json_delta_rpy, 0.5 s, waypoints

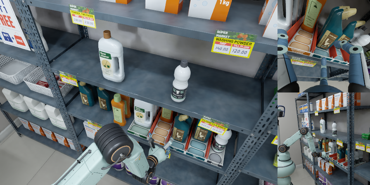R 578 -263 113, 96 -15 -23, -15 -99 0, 104, tips 0 -101 136, 34 20 146, -34 20 147. Base. Camera -39 -378 1071, 66 30 -69, 41 -91 0

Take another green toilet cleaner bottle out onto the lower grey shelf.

{"arm": {"position": {"x": 17.9, "y": -70.8, "z": 1.5}, "rotation": {"roll": 0.3, "pitch": 1.3, "yaw": -1.2}, "thumb": {"thumb_x": 0.0, "thumb_y": 0.1, "thumb_z": 0.1}, "index": {"index_x": 0.1, "index_y": 0.0, "index_z": -0.1}, "middle": {"middle_x": 0.1, "middle_y": 0.5, "middle_z": 0.3}}}
